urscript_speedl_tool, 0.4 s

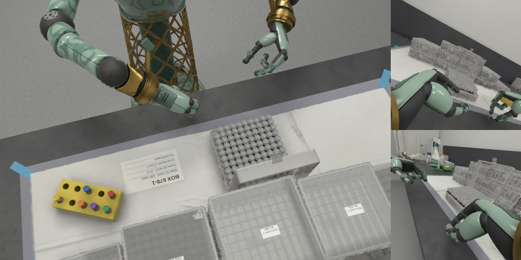R -21 661 393, 39 84 38, 75 -5 -66, 2, tips 12 28 105, 14 48 105, 5 37 56. L 116 617 462, -80 31 -52, -55 0 84, 17, tips 12 -19 105, 13 -59 106, 5 -36 63. Camera 705, -2 90 44, 100 2 0

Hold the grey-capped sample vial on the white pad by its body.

speedl(in_tool([-0.018, 0.002, -0.018, -0.17, 0.67, 0.25]), a=5) # right
rq_move(255) # right
set_thumb([0.000, 0.000, 0.000]) # right
set_index([0.000, 0.000, 0.000]) # right
set_middle([0.000, 0.000, 0.000]) # right
speedl(in_tool([0.000, 0.000, 0.000, 0.00, 0.00, 0.00]), a=5) # left
rq_move(203) # left
set_thumb([0.000, 0.000, 0.000]) # left
set_index([0.000, 0.000, 0.000]) # left
set_middle([0.000, 0.000, 0.000]) # left
